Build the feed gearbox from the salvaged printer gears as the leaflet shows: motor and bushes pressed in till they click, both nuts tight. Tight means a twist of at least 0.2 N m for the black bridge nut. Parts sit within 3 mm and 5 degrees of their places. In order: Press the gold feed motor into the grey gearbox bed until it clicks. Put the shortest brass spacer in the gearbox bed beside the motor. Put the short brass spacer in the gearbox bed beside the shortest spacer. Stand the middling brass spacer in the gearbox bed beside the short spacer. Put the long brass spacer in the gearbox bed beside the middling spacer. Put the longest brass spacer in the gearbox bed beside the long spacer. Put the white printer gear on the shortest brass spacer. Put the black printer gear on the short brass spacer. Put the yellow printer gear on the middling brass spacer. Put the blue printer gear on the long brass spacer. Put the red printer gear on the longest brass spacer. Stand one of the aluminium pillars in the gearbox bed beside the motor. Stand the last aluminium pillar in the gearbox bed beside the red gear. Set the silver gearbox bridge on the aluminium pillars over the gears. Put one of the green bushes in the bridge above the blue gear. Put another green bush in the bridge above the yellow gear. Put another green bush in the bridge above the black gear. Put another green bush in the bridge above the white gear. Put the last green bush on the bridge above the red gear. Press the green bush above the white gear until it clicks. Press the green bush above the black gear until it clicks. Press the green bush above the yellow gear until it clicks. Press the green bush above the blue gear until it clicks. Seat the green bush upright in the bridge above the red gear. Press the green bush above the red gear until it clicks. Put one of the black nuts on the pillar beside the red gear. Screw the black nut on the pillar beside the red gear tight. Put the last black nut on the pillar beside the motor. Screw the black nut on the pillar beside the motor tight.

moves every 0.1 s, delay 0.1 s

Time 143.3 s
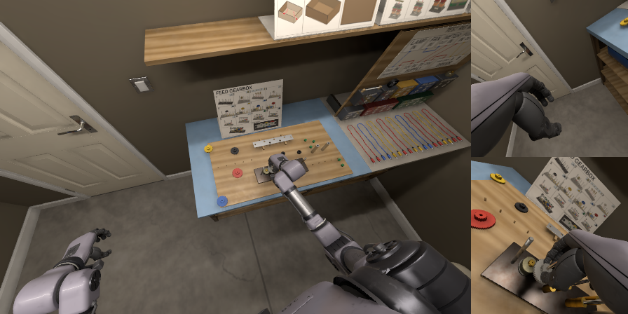C562 R553700338503600502474499597013t515532624i522562625m505559625r488556622l470557609e590652238 L383667245500600500550500413044t515482624i523424626m505424625r487424622l466423609e426639150 E471562

Rm500493497
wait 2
R500501500t500507498i500497499m500496498
Rt500499500i500499500m500499500
Ri500501500m500501500r500501500l500501500
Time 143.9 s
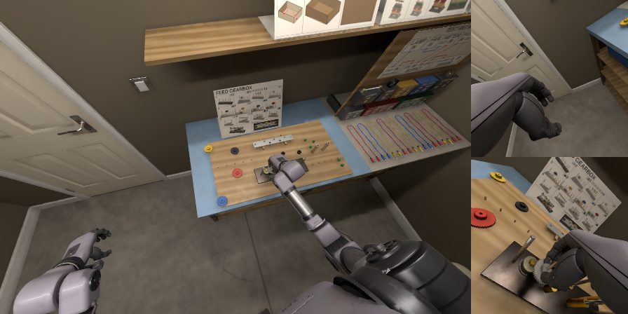C562 R553701338503600502474499597013t515532624i522562625m505560625r488556622l470557609e590652238 L383667245500600500549500413044t515482624i523424626m505424625r487424622l466423609e426639150 E471562

R500500500
R500499500t500499500i500501500m500501500r500502500l500502500
R500496500i500502500m500501500r500502500l500502500
R500487500t500495500i501505500m500505500r499506500l499505500
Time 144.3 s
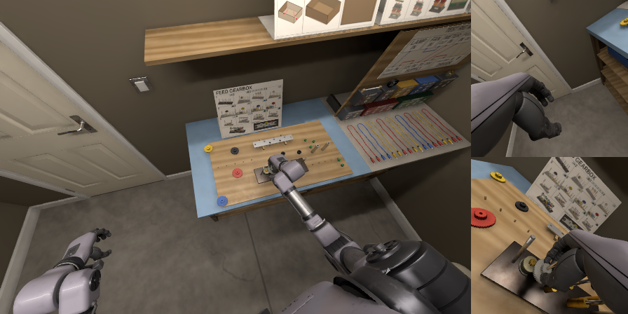C562 R553701338503600502474499597017t515530624i522563625m505561626r488557622l470558609e590652238 L383667245500600500549500413044t515482624i523424626m505424625r487424622l466423609e426639150 E471562

R498478501t500492500i501509500m500511499r499510500l498508500
R488473508500498500500t500490500i501512500m500513499r499512500l497514500
R476474516500496500500t500489500i501512501m500513500r499515500l497512501
R466479523499495501500t500491500i501509500m500509500r499513500l497513500
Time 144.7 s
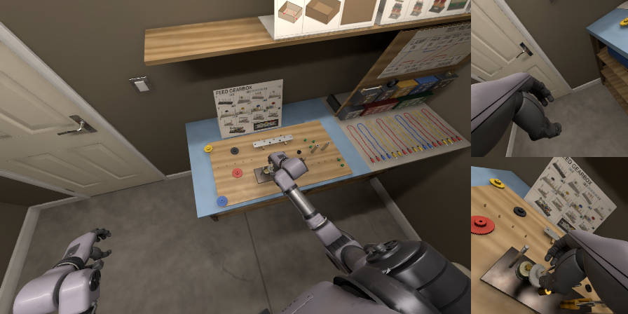C562 R552694339503600502474499596033t515523624i523572625m505571625r488566622l468566609e590652240 L383667245500600500549500413044t515482624i523424626m505424625r487424622l466423609e426639150 E471562

R461486526499495501500r499510500l498509500
R459496528499495500500i500501500m500502500
R457504528500494500500r500502500
R458511527500494501500
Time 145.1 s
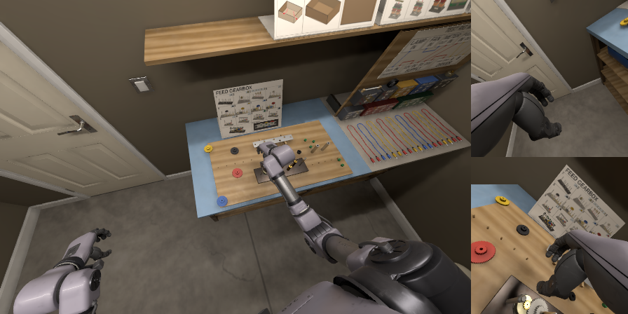C562 R536688349502600501467500594050t515514624i524580625m505579625r486580622l465580610e573653251 L383667245500600500550500413044t515482624i523424626m505424625r487424622l466423609e426639151 E471562

R460513526500494501500
R460514527500494501500
R459514528500494500500
R459515528500495500500
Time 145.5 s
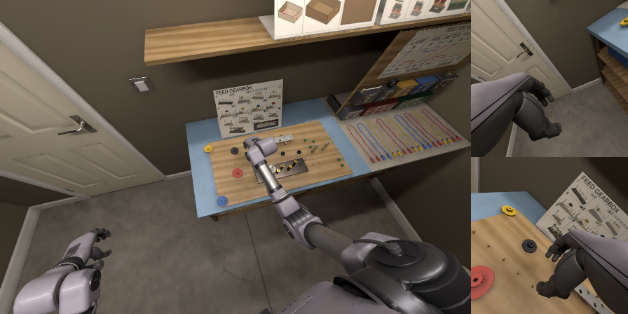C562 R519693360501600500458500591051t515514624i523580625m505580625r486580622l465581610e557650262 L383667245499600500550500413044t515482624i523424626m505424625r487424622l466423609e426639151 E471562

R461514526501495501500
R467512521501496501500
R477508515501497501500
R488505508
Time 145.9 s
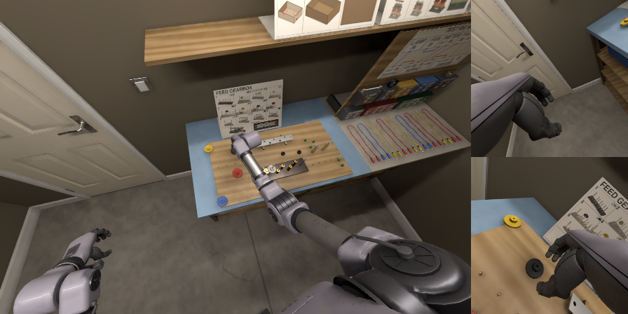C562 R503698370500600500452500588051t515514624i523580625m505580625r486580622l465581610e543642274 L383667245499600500550500413044t515482624i523424626m505424625r487424622l466423609e426639151 E471562

hold
R500501500500500500500
hold
R500500500
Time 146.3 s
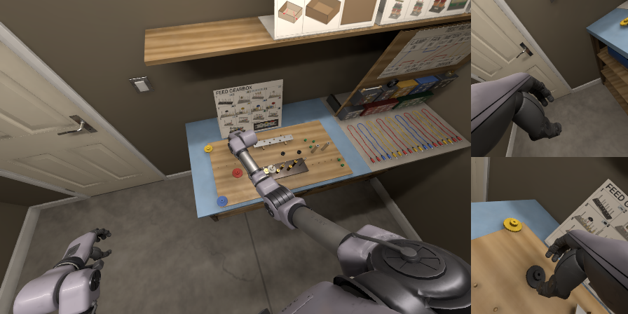C562 R500699372500600500451500587051t515514624i523580625m505580625r486580622l465581610e540639277 L383667245500600500549500413044t515482624i523424626m505424625r487424622l466423609e426639150 E471562

R500502500t500502500i500498500m500499500r500498500
R500511500t500505500i500495500m500495500r500495500l501496500
R501520501t500505500i499492500m500492500r501491500l501493500
R501523500t500505500i500495500m500495500r500495500l502490500
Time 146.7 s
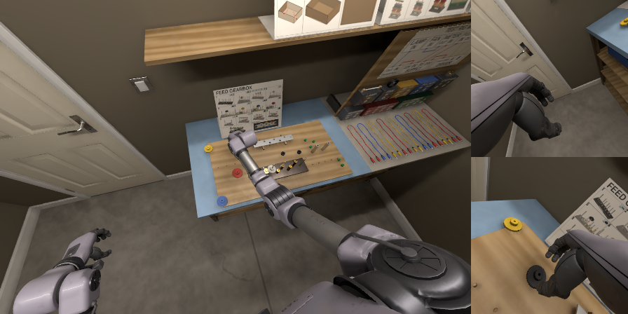C562 R500701373500600500451500587048t515515624i523578625m505578625r486578622l465580610e540639278 L383667245500600500549500413044t515482624i523424626m505424625r487424622l466423609e426639150 E471562

R500519501t500504500i500495500m500495500r500495500l501497500
R500513501t500504500i500496500m500496500r500497500l501497500
R500508500t500503500m500497500
R500504500t500501500m500499500
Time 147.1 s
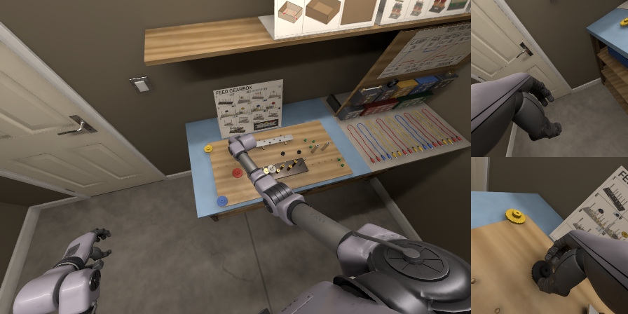C562 R500709373500600500451500587035t515521624i523571625m505571625r487571622l467573610e539637280 L383667245500600500550500413044t515482624i523424626m505424625r487424622l466423609e426639150 E471562

R500502500t500509499i500495499m500498500
Rt500502500i500501500m500499500
Rt500506499i500497499m500498500
Rt500497500i500502500m500501500
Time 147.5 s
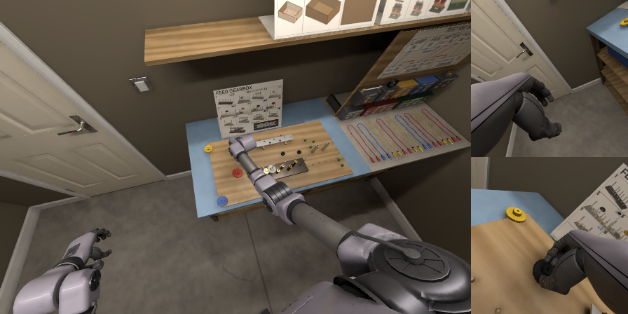C562 R500710373500600500451500587026t515527624i522567625m505569625r487570622l467571610e539637280 L383667245500600500549500413044t515482624i523424626m505424625r487424622l466423609e426639150 E471562

hold
Rt501505501i500496501m500495501r499507500l498508500
Rm500495501r499510501l499506500
Rt501507501r499510501l499505500
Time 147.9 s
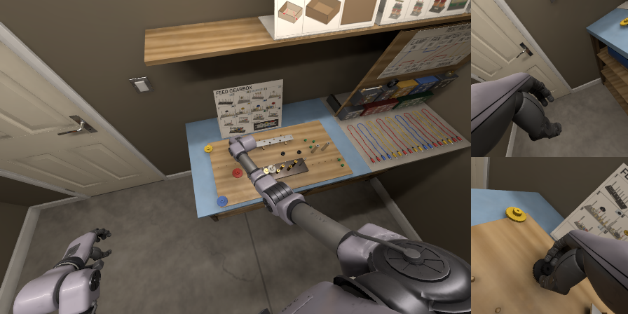C562 R500710373500600500451500587024t515527624i522566626m505567626r487573622l466575610e539637280 L383667245500600500549500413044t515482624i523424626m505424625r487424622l466423609e426639150 E471562

Rt501509500i500496500m500495501r499510501l499503500
Rt502510500i500496500m500495501r499509500
Rt502512499i500496500m500494500r499508499
Rt503516497i500496500m500492498r499507499l500502500
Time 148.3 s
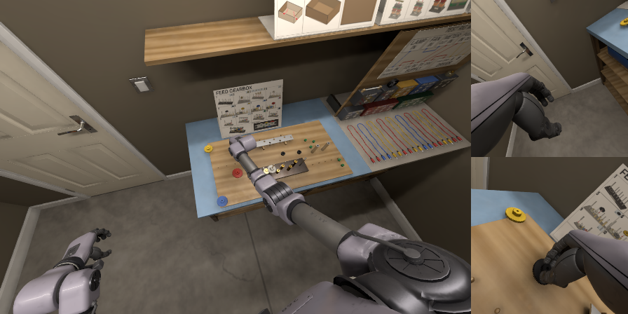C562 R500710373500600500451500587014t517533626i522563626m505562627r486586623l465579610e539637280 L383667245500600500549500413044t515482624i523424626m505424625r487424622l466423609e426639150 E471562

Rt503518495
Rt502515496i500495499r500503500l500502500
Rt501512497i499493499l500502500
Rt500510497
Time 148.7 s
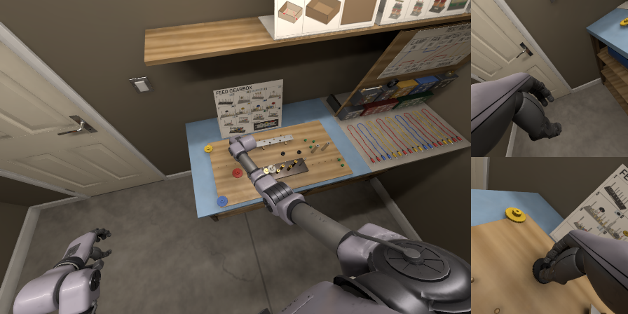C562 R500710373500600500451500587013t518535626i522564627m505562627r485592622l465582610e539637280 L383667245500600500550500413044t515482624i523424626m505424625r487424622l466423609e426639150 E471562

hold
R500502499
R500500499
R501490498
R503478497
R514470492500502500500
R526471485500503500500
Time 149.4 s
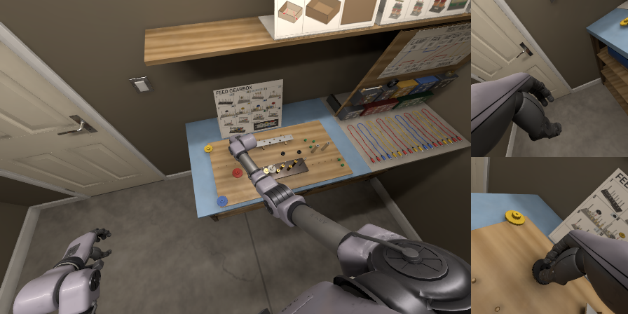C562 R501706372500600500451500587013t518534626i522563628m505561627r485592622l465582610e540638278 L383667245500600500549500413044t515482624i523424626m505424625r487424622l466423609e426639150 E471562

R536475478500504500500
R539477476500505500500
R540477475499505500500
R541477475499505500500
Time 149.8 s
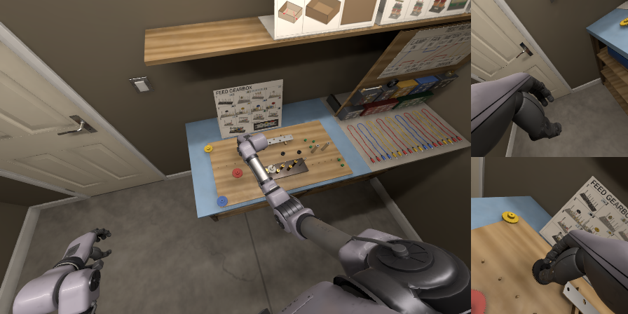C562 R513694365500600501456499590013t518534626i522563628m505561627r485592622l465582610e552648267 L383667245500600500549500413044t515482624i523424626m505424625r487424622l466423609e426639150 E471562

R541478476499504500500
R541478475500504500500
R541477475500505500500
R542478475499505500500
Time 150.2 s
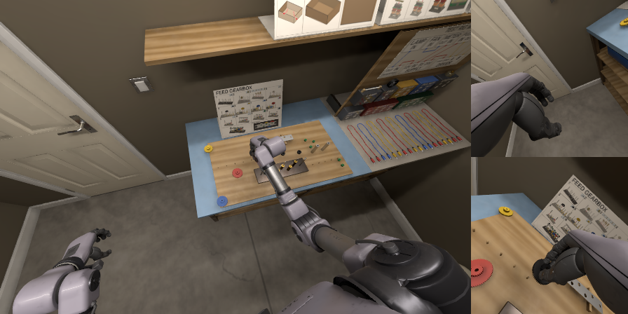C562 R530685355499600501461499592013t518534626i522563628m505561627r485592622l465582610e568652257 L383667245500600500549500413044t515482624i523424626m505424625r487424622l466423609e426639150 E471562

R542482475499505500500
R543488475499505499500
R543499474499505500500
R540508475500505500500
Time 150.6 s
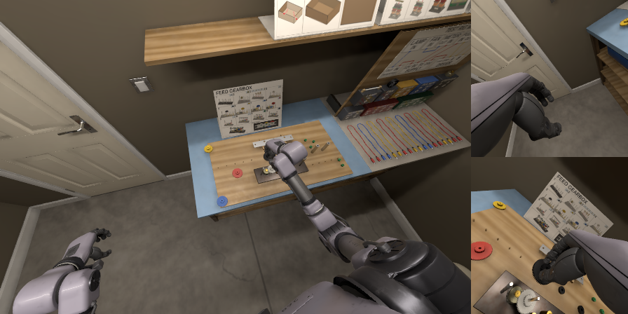C562 R547677344500600501468499595013t518534626i522563628m505561627r485592622l465582610e591650250 L383667245500600500549500413044t515482624i523424626m505424625r487424622l466423609e426639150 E471562

R533513480500504500500
R524512485500503500500
R513507493
hold
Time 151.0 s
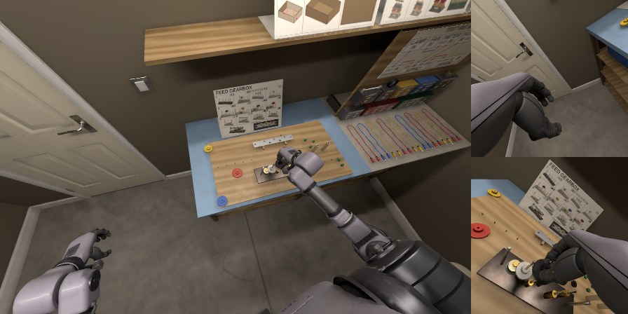C563 R561681336500600501474499596013t518534626i522563628m505561627r485592622l465582610e612641243 L383667245500600500549500413044t515482624i523424626m505424625r487424622l466423609e426639150 E471562

hold
hold
R500502500500500503500
R501504500501500506500
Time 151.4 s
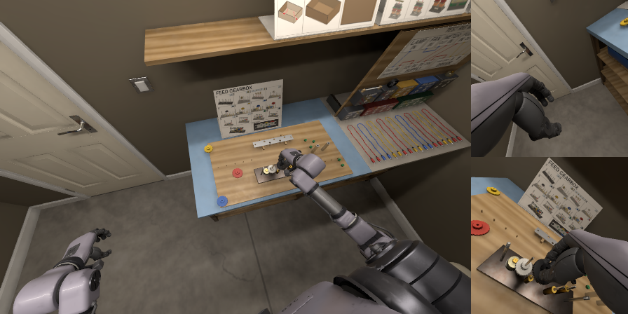C562 R562682335500600501474499597013t518534626i522563628m505561627r485592622l465582610e613640242 L383667245500600500549500413044t515482624i523424626m505424625r487424622l466423609e426639150 E471562

hold
hold
hold
hold
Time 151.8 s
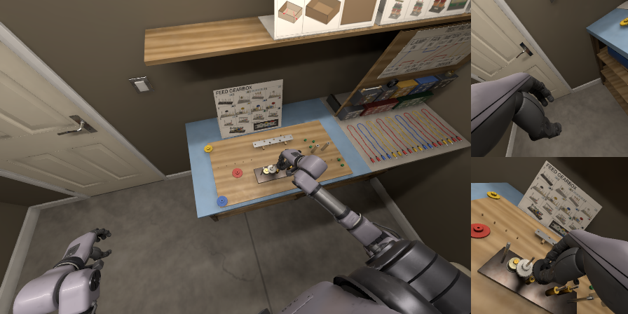C562 R562683335495600502474496597013t518534626i522563628m505561627r485592622l465582610e616638242 L383667245500600500550500413044t515482624i523424626m505424625r487424622l466423609e426639150 E471562

R500502500
R500504500500500501500
R500505500
R500505500
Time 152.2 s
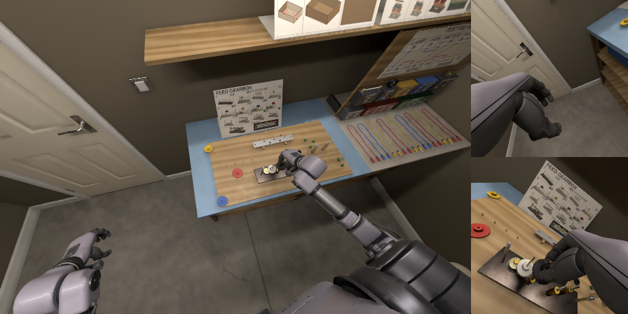C562 R562684335494600502474496597013t518534626i522563628m505561627r485592622l465582610e616639241 L383667245500600500550500413044t515482624i523424626m505424625r487424622l466423609e426639150 E471562

hold
hold
hold
R500508500
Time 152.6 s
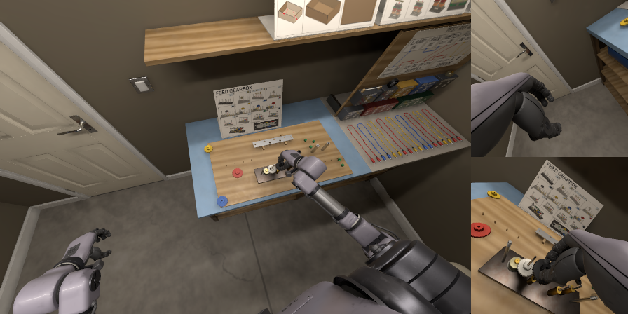C562 R562685335494600502474496597013t518534626i522563628m505561627r485592622l465582610e615639241 L383667245500600500550500413044t515482624i523424626m505424625r487424622l466423609e426639150 E471562

R500516500
R500521500
R500519500
R500520499
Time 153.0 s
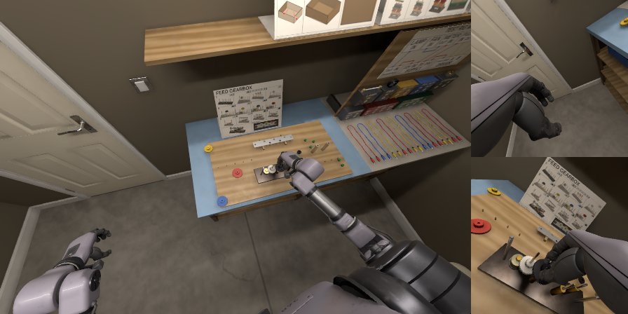C562 R562690335494600502474496597013t518534626i522563628m505561627r485592622l465582610e612641239 L383667245500600500550500413044t515482624i523424626m505424625r487424622l466423609e426639150 E471562

R500519499
R500514500
R500508500
hold
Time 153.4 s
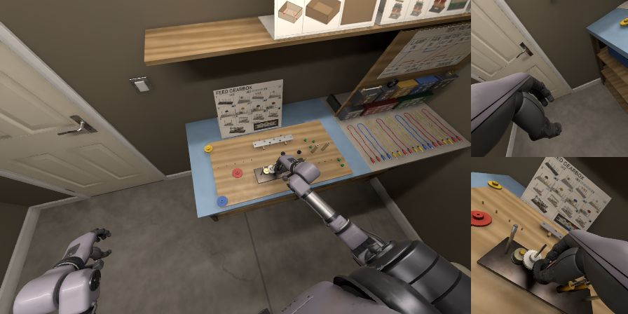C562 R562698335494600502474496597013t518534626i522563628m505561627r485592622l465582610e608644237 L383667245500600500550500413044t515482624i523424626m505424625r487424622l466423609e426639150 E471562

hold
hold
R500501500t500503499i500497499m500497499l500501500
Rt500499500i500499500m500499500l500501500
Ri500501500m500501500r500501500
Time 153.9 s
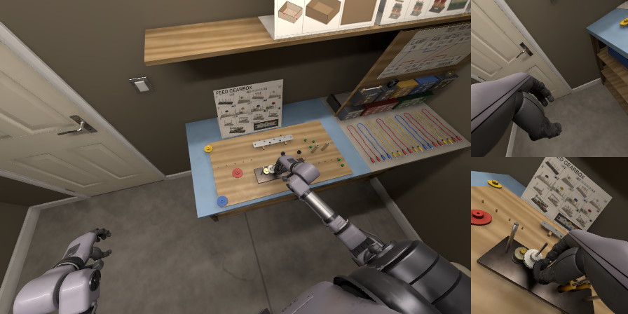C562 R562698335494600502474496597013t518534626i522563628m505561628r485592622l464583610e608644237 L383667245500600500549500413044t515482624i523424626m505424625r487424622l466423609e426639150 E471562

hold
R500499500t500500499i500502500m500502500r500502500l500501500
R500495500t500499500r500502500
R500484500t500495499i500504499m500505499r500505500l499505499
